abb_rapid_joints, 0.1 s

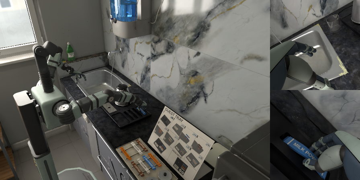R joints 97 -2 8 42 -2 -17 4, 722 -116 859, 0 20 -98, 100 2 0, 16, tips 14 24 105, 18 53 106, 2 52 105, -8 34 55. L joints 142 21 -59 107 -65 -8 -16, 435 428 1010, 4 -36 -93, -99 -10 -1, 80, tips 12 7 104, 20 -86 105, 5 -86 105, -9 -34 55. Torso joints 737. Base. Camera -200 -1294 1928, 51 70 -50, 80 -60 -3
T_ROB_R: MoveAbsJ [96.7,-1.7,8.2,42.0,-1.9,-17.3,4.1], vmax, fine, tool0;
T_ROB_R: g_MoveTo 16.0;
T_ROB_R: Set_thumb [13.6,24.2,104.7];
T_ROB_R: Set_index [17.6,53.5,105.6];
T_ROB_R: Set_middle [2.4,52.1,105.1];
T_ROB_R: Set_ring [-8.5,33.8,55.4];
T_ROB_L: MoveAbsJ [141.8,20.7,-58.9,107.2,-64.5,-7.7,-16.4], vmax, fine, tool0;
T_ROB_L: g_MoveTo 80.1;
T_ROB_L: Set_thumb [12.5,6.8,104.4];
T_ROB_L: Set_index [19.6,-85.9,105.3];
T_ROB_L: Set_middle [5.1,-85.9,105.0];
T_ROB_L: Set_ring [-8.6,-33.7,55.0];
Set_torso [736.7];
Set_base [0.0,0.0,0.0];

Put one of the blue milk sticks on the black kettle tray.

T_ROB_R: g_MoveTo 16.1;
T_ROB_R: Set_thumb [13.1,23.6,104.6];
T_ROB_R: Set_index [18.6,54.7,105.6];
T_ROB_R: Set_middle [3.9,53.9,105.1];
T_ROB_R: Set_ring [-8.6,33.9,55.9];
T_ROB_L: g_MoveTo 80.0;
T_ROB_L: Set_thumb [12.6,7.8,104.7];
T_ROB_L: Set_index [19.7,-85.2,105.3];
T_ROB_L: Set_middle [5.2,-86.3,105.0];
T_ROB_L: Set_ring [-8.6,-33.5,54.6];
